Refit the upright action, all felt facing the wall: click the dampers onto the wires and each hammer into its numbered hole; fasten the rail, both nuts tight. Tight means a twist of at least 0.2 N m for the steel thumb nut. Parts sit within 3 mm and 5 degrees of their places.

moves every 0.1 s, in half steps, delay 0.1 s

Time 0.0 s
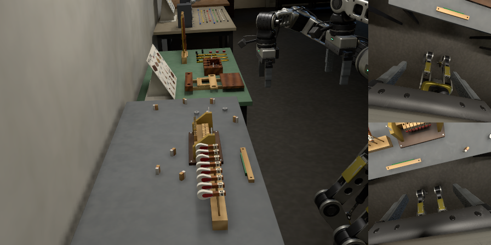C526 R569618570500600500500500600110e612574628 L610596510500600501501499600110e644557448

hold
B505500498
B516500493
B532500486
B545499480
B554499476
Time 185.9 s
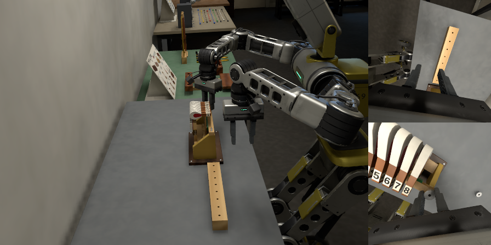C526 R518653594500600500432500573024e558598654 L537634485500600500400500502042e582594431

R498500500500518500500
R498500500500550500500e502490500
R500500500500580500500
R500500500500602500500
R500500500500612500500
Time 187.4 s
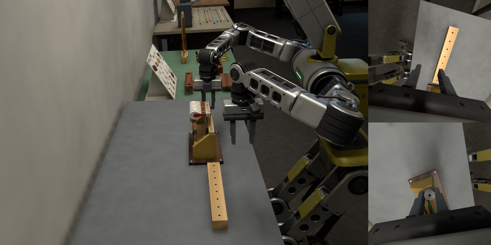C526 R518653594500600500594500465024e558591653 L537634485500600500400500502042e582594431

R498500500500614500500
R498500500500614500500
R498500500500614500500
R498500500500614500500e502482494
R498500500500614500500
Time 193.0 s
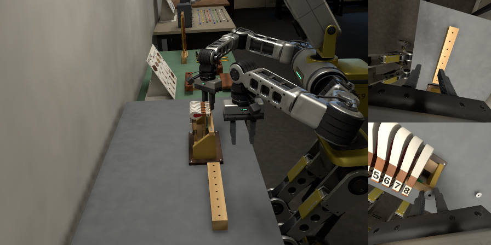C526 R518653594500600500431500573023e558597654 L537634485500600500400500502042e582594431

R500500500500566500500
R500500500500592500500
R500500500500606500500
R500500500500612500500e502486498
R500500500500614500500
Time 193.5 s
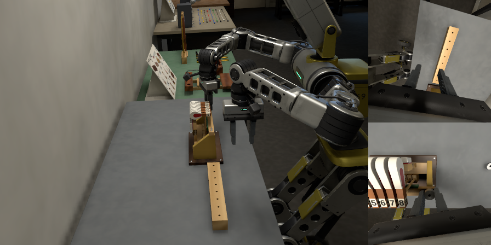C526 R518653594500600500499500600023e558595654 L537634485500600500400500502042e582594431

R500500500500614500500
R500500500500614500500
R500500500500614500500
R500500500500614500500e502486498
R500500500500616500500
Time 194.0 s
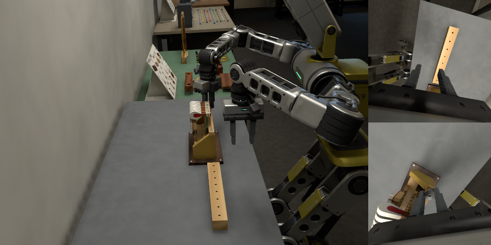C526 R518653594500600500587500549023e558593654 L537634485500600500400500502042e582594431

R500500500500616500500
R500500500500614500500
R500500500500614500500e502486496
R500500500500614500500
R500500500500614500500
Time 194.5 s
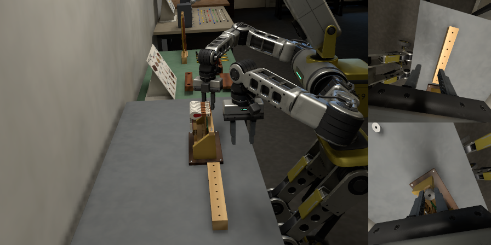C526 R518653594500600500584500446023e559590653 L537634485500600500400500502042e582595431

R498500500500614500500
R498500500500614500500e502484496
R498500500500616500500
R498500500500610500500
R498500500500582500500
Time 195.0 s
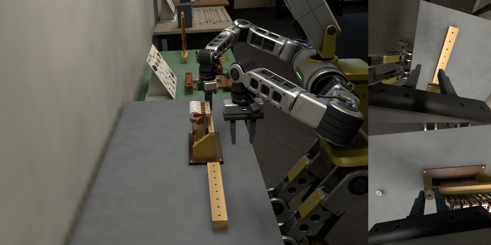C526 R518653594500600500493500400023e559587652 L537634485500600500400500502042e582594431

R498500500500554500500
R498500500500542500500
R498500500500538500500
R498500500500536500500e502490496
R498500500500542500500
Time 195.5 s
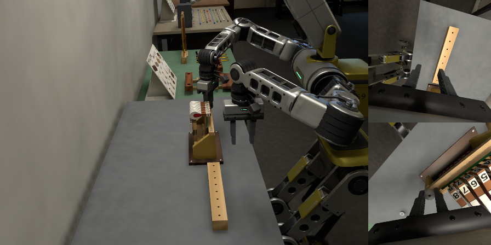C526 R518653594500600500447500415023e559585652 L537634485500600500400500502042e582595431

R498500500500570500500
R498500500500598500500
R498500500500610500500
R498500500500612500500e504480492
R498500500500600500500
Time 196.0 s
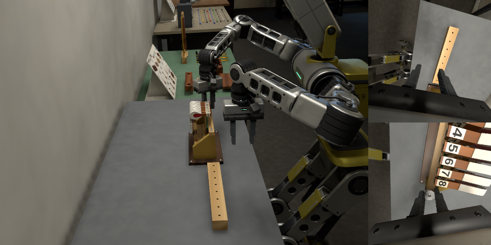C526 R518654594500600500402500479023e560581650 L537634485500600500400500502042e582595431

R498500500500582500500
R498500500500548500500
hold
R498500500500502500500
hold
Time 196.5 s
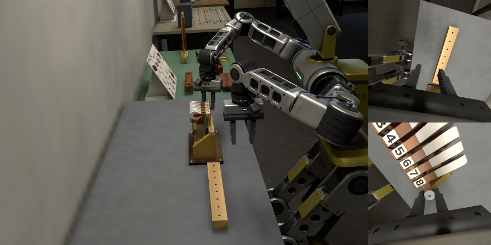C526 R518654594500600500404500528023e560580649 L537634485500600500400500502042e582595431

R498500500500494500511
R498500500500466500500
R500500500500434500500
R502500500500408500500
R502500500500392500500e496512504
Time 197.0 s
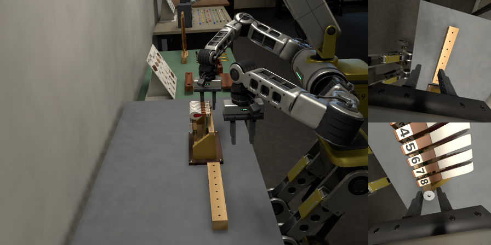C526 R518653594500600500400500495034e560582651 L537634485500600500400500502042e582595431

R500500500500386500500
R500500500500386500500
R500502500500386500500
R500500500500386500500
R500500500500386500500e498510502
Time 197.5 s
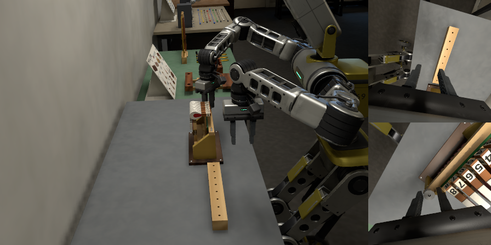C526 R518654594500600500456500410034e559586652 L537634485500600500400500502042e582594431

R500500500500386500500
R500500500500386500500
R500500500500386500500
R500502500500386500500
R500500500500386500500e500508504
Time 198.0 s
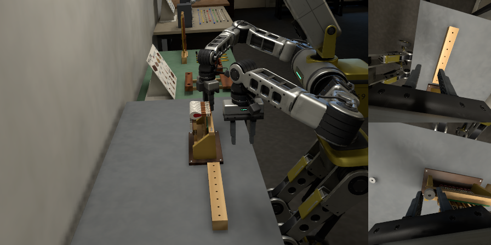C526 R518653594500600500558500418034e558590653 L537634485500600500400500502042e582595431

R500500502500386500500
R500500500500386500500
R500500500500386500500
R500500500500386500500e500506502
R500500500500386500500
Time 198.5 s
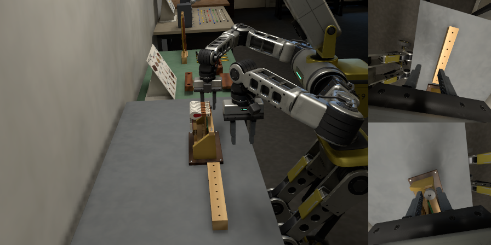C526 R518654594500600500599500512034e558593654 L537634485500600500400500502042e582595431

R500500500500386500500
R500500500500386500500
R500500500500386500500e498506500
R500500500500386500500
R500502500500386500500
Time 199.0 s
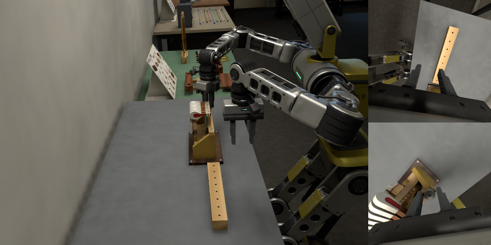C526 R518653594499600500537500593034e558595654 L537634485500600500400500502042e582594431

R500502500500384500500
R500498500500388500500e498504498
R500500500502400500500
R500500500500418500500
R500500500500452500500
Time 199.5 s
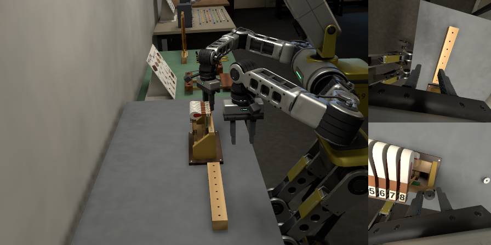C526 R518654594500600500442500581034e558597655 L537634485500600500400500502042e582594431

hold
hold
hold
R500500500500500500478
hold
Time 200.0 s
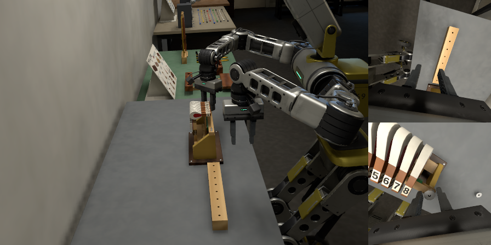C526 R518654594500600500431500572025e558598655 L537634485500600500400500502042e582594431

hold
hold
R500500500500518500500
R500500500500550500500
R500500500500580500500e500488496
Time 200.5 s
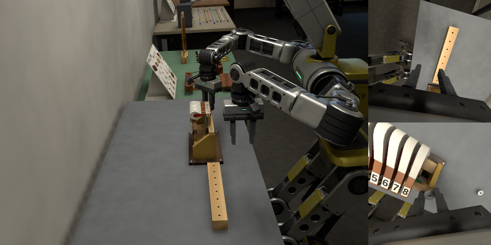C526 R518654594500600500444500583024e558598655 L537634485500600500400500502042e582594431

R500500500500600500500
R500500500500610500500
R500500500500614500500
R500500500500598500500
R500500500500568500500
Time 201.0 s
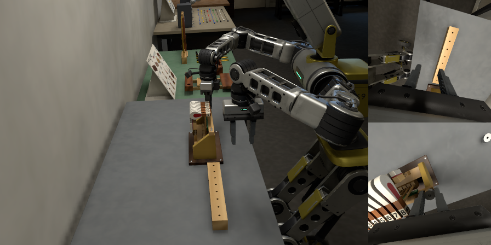C526 R518654594500600500537500593024e558595654 L537634485500600500400500502042e582594431

R500500500500546500500
R500500500500538500500e500490496
R500500500500536500500
R500500500500538500500
R500500500500556500500
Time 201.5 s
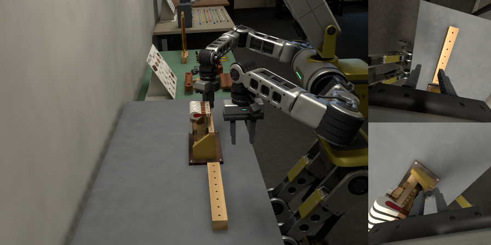C526 R518654594500600500570500572024e558594654 L537634485500600500400500502042e582595431

R500500500500584500500
R500500500500606500500
R500500500500614500500e502486498
R500500500500614500500
R500500500500614500500
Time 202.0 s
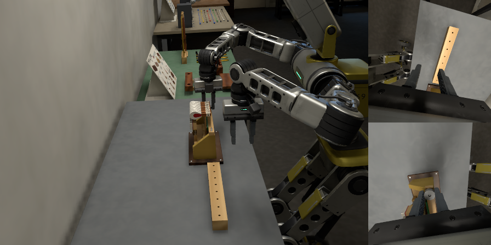C526 R518654594500600500599500486024e558592653 L537634485500600500400500502042e582594431

R500500500500614500500
R500500500500614500500e502484496
R500500500500598500500
R500500500500472500500
hold
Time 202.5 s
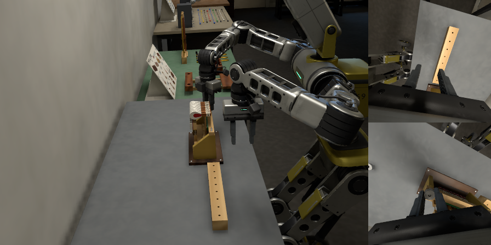C526 R518654594500600500571500429023e558590653 L537634485500600500400500502042e582594431

hold
hold
hold
R500500500500514500500
R500500500500528500500
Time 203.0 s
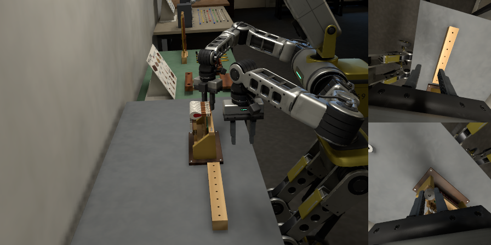C526 R518654594500600500577500436023e558590653 L537634485500600500400500502042e582594431

R500500500500536500500
R500500500500534500500
R500500500500522500500
R500500500500510500500
hold
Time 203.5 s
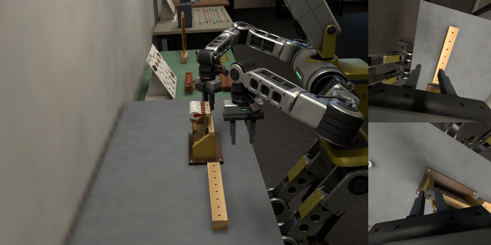C526 R518654594500600500562500422023e558590653 L537634485500600500400500502042e582594431

hold
R500500500500518500500
R500500500500532500500
R500500500500538500500
R500500500500536500500
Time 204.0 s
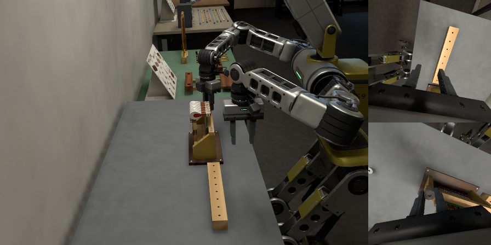C526 R518654594500600500548500413023e558590653 L537634485500600500400500502042e582594431

R500500500500524500500
R500500500500512500500
hold
hold
R500500500500504500524
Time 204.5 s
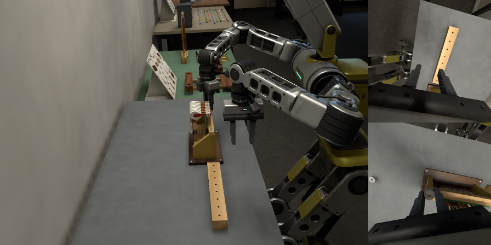C526 R518654594500600500540500408023e558590653 L537634485500600500400500502042e582594431

hold
hold
hold
hold
hold
R500478500
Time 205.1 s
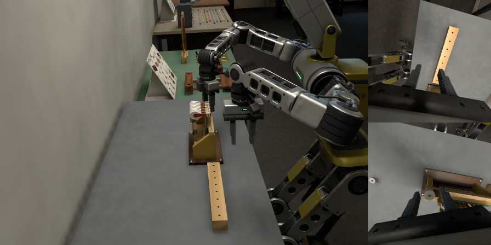C526 R518654594500600500539500408047e558590653 L537634485500600500400500502042e582594431

R500454500
R500436500
R500432500
R500440500
R500458502500498500500
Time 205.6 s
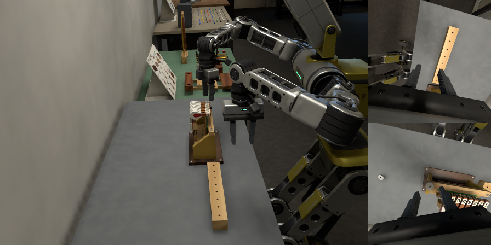C526 R518638594500600500539500408047e560584652 L537634485500600500400500502042e582594431

R497486514500488500500
R494512532500474500500
R489536557500454498500
R484552577500436500500e524534543
R480562595500424500500e530538547
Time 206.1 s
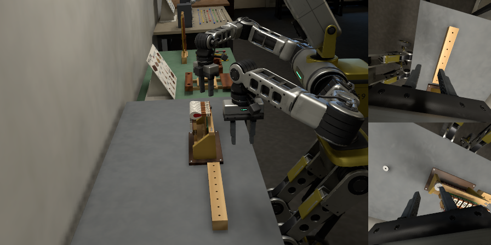C526 R516643606500600500567500425047e564588659 L537634485500600500400500502042e582594431

R479568603500414500500e532544547
R477574607500410500500e532548543
R477576609500410502500e530542535
R477576607500410502500
R479572605500412500500
